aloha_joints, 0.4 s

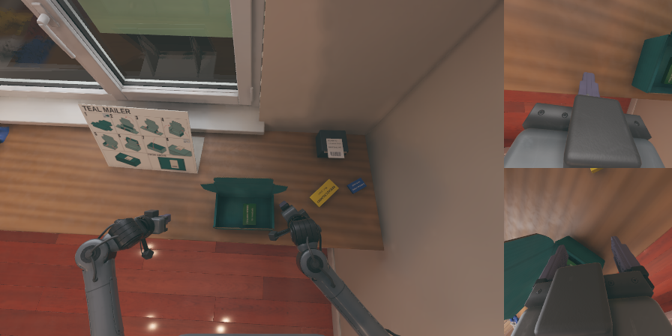R joints -18 19 -35 116 30 -69 64, 340 -146 842, 39 1 -92, -74 -59 -32, 84. L joints -22 6 27 112 -70 -59 48, 324 324 841, 33 -14 -93, -7 -99 13, 0. Torso joints 618. Base. Head 0 69. Camera 216 0 1646, 36 0 -93, 0 -100 0
[-0.380, 0.107, 0.463, 1.956, -1.225, -1.022, 0.830, 0.00, -0.319, 0.327, -0.616, 2.018, 0.518, -1.208, 1.113, 0.89, 0.618, 0.000, 0.000, 0.000, 0.001, 1.199]

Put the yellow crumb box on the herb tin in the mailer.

[-0.378, 0.108, 0.462, 1.957, -1.226, -1.024, 0.831, 0.01, -0.437, 0.001, 0.005, 1.999, -0.119, -1.197, 1.282, 0.89, 0.618, 0.000, 0.000, 0.000, 0.003, 1.199]
